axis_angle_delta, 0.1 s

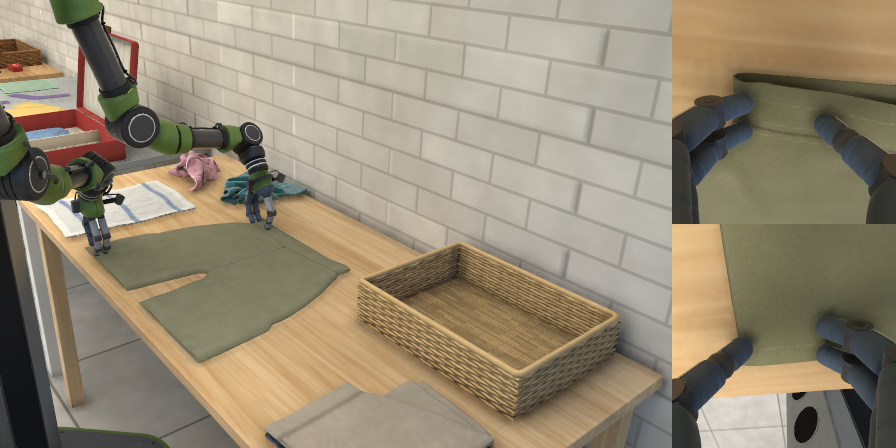R 28 292 18, 0 0 -100, 69 -72 0, 45, tips 0 -32 145, 12 31 147, -12 31 146. L 420 502 19, 0 0 -100, 69 -72 0, 44, tips 0 31 146, 12 -30 146, -12 -30 146. Base. Camera 783 -1193 777, -8 91 -41, 100 10 2

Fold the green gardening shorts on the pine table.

right position: 0.0 0.0 -0.3; rotation: 0.57 0.81 0.16 0.3; gripper: 3.6; thumb: 0.0 0.5 0.0; index: 0.0 -0.5 0.0; middle: 0.0 -0.5 0.0
left position: 0.0 0.0 -0.2; rotation: -0.09 1.00 -0.01 0.1; gripper: 3.6; thumb: 0.0 -0.5 0.0; index: 0.0 0.4 0.0; middle: 0.0 0.4 0.0
base: 0.0 0.0 0.0
